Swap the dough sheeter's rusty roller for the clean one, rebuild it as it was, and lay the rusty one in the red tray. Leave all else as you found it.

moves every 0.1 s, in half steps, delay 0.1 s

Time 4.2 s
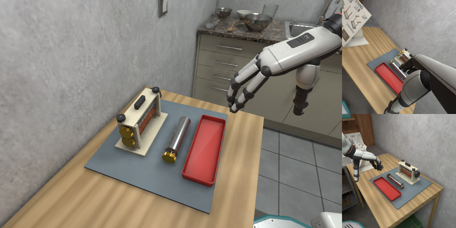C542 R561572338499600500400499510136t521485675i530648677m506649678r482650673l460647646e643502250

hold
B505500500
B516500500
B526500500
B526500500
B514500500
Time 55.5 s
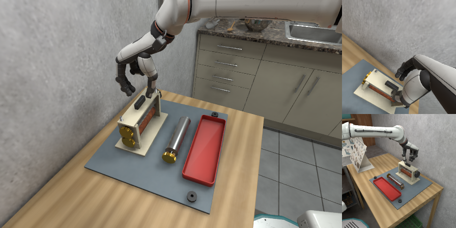C542 R473582371500600500406500534045t521534677i533600678m509600678r486557594l469556585e586515300

hold
R501506499t501506500i500494500m500494500
R503516497500502500500
R504524498t500505500i500493500m500494500
R503526500t500504500i500493500m500494500
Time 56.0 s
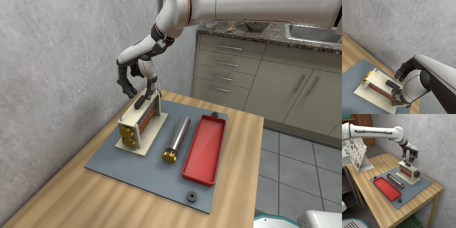C542 R473584371500600500406500534034t522539677i533594678m509594679r486557594l469556585e586515300

R503522500t500504500i500493500m500494500
R503516497t500505500i500493500m500493500
R503506497t500505500i500493500m500493500
Rt500505500i500493499m500493499
Rt500505500i500498499m500493499
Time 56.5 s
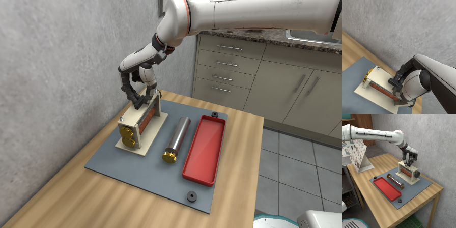C542 R473589371500600500406500534017t522546677i534584679m509584679r486557594l469556585e586515300

R503498500t500505500m500499499
Rt500505500
Rt500501500i500499500m499497499
Rt500512496i499493498m499490497r500500498l501500498
Rt502524490i498486495m499484493r500500496l501501496
Rt503533486i497483493m499481491r500500496
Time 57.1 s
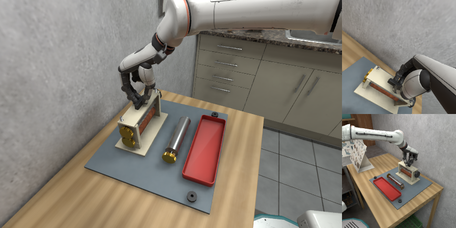C542 R473589371500600500406500534009t522551677i534582678m509582679r486557592l470556584e586515300

Rr500500496l501501496
Rr500500496l501501497
Rr500501496l501501497
R503494497r500501496l500501497
R503478497
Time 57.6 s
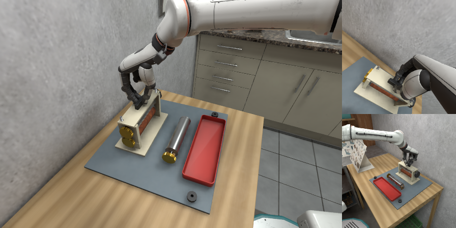C542 R473589371500600500406500534008t522552676i534581677m510581678r486558586l470558578e586515300

R503456497500498500500r499501496l500501497
R502426489500492500500
R503412479500482500500r499501497l500501497
R503424459500462500500
R503450440499446499500r500502498
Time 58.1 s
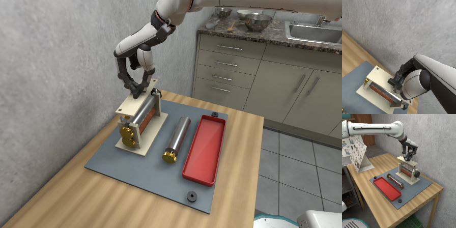C542 R473574368500600501403500524008t522552676i534581677m510581678r486559581l469559573e587514299

R504478428499436499500
R505496423499432499500
R504504422496432499500
R504506422496430499500
R504506422496430499500
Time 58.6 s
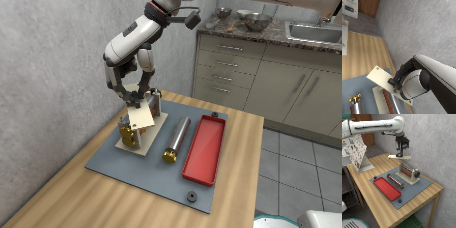C542 R474570348500600501407501464008t522552676i534581677m510581678r486560579l469559572e584516301

R505506421496432499500
R505512423497432497500
R504522425497434497500
R504550430497440497500
R505578442497452497500
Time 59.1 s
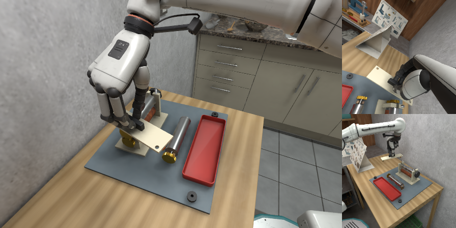C542 R474575328499600502447501415008t522552676i534581677m510581678r486560579l469559572e575523302

R505604462496468496500
R503616481497484497500
R504610493499494499500
R504594496499498499500
R503568497
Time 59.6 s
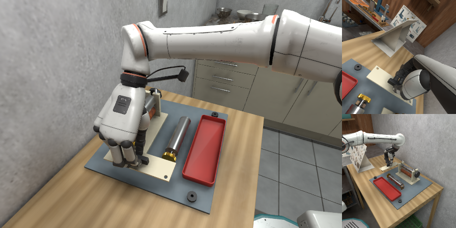C542 R475604322500600500466501406008t522552676i534581677m510581678r486560579l469559572e569527302

R503546497
R504528498
R503522500
R501512499
R501502499
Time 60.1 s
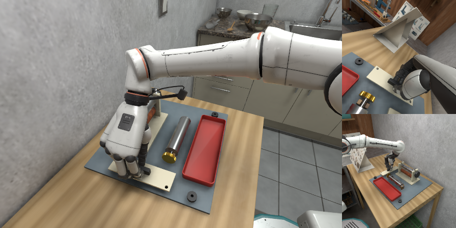C542 R475615321500600500466500406008t522552676i534581677m510581678r486560579l469559572e567529303

hold
hold
Rt501517494i498492497m499491496
Rt499500500i500499500m500499500
R501500499t500499500i500501500m500501500
R501496499t500499500i500502500m500502500
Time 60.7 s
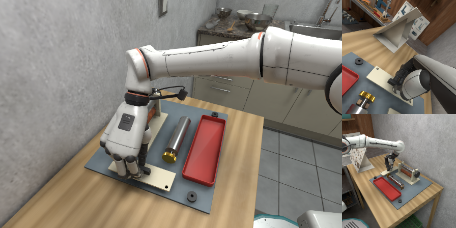C542 R475615321500600500466500406011t522549677i534582678m510582678r486560579l469559572e568529303

R503480500t500499500i500503500m500502500
R503458500i500503500m500503500
R502430504500504500500t500492499i500508500m500509499r500500504l501498503
R500410511500512500500t500487500i500513501m499514500r500498505l501496505
R500406530500526500500t499483500i500517500m499516500r500498510l501497508
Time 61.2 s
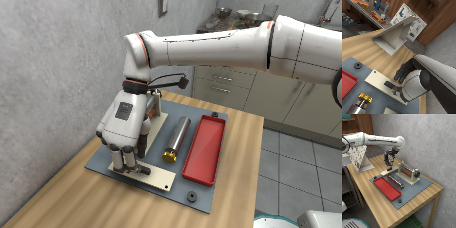C542 R475604322500600500464500407024t522544676i534589678m510589678r486560582l469558574e569527302

R499412545500540500500t499483500i500518500m499516500l500499505
R501438558500552500500t500483500i500517500m500516500r500499506l500500503
R500458568501560501500i500510500r500500503l500500502
R500476574501564501500r500500503l501500502
R500484574501566501500l501500503
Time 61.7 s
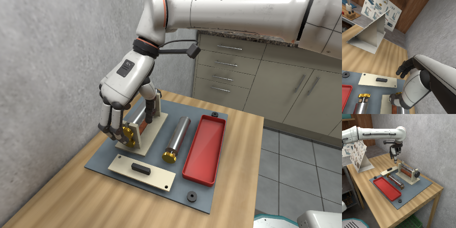C542 R474586337501600500427501432072t521520676i534614678m509613678r486557592l469556582e577521303

R500486574503566503500
R500484574503566503500
R499484572503566503500
R499486575503566503500
R499490572504564501500
